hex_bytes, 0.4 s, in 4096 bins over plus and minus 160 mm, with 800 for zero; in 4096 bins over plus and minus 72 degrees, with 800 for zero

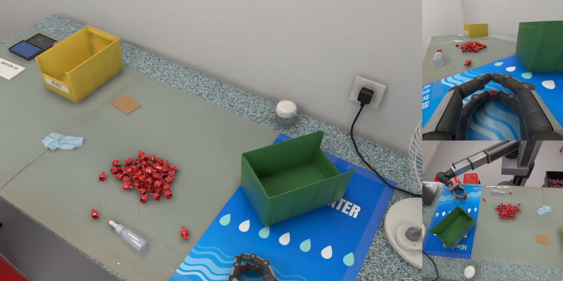R 74 872 453, -38 27 88, 92 0 39, 0, tips 18 -8 146, 18 6 146, -18 15 146, -18 -13 147. Camera 899, 0 72 70, 100 0 0

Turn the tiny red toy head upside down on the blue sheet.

800800800800800800C0E80075F80D8008C580C80088480C80075780B
